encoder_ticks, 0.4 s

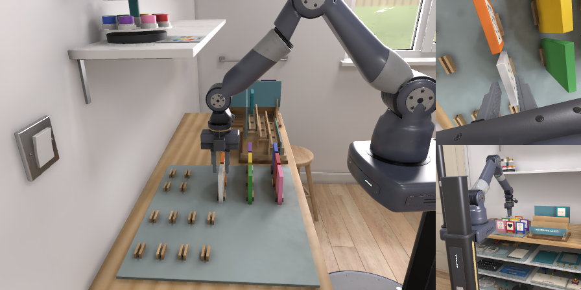R joints 9 53 79 0 47 -92, 557 -73 112, 0 0 -100, -99 12 0, 26. Torso joints 591. Base. Camera 595 812 581, -3 -91 -40, -100 5 -2
2145,2656,2951,2053,2583,1005,26,591,0,0,2048

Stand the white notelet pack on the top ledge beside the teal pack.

2145,2660,2952,2053,2579,1006,9,591,0,0,2048
